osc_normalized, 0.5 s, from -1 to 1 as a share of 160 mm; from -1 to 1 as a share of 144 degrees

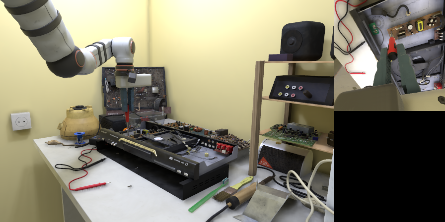R 486 -262 911, 0 0 -100, 76 -65 0, 14. Camera -353 -533 1070, 97 14 -19, 15 -99 0

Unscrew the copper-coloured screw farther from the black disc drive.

[0.018, -0.049, 0.000, -0.002, 0.000, 0.435, 0.89]
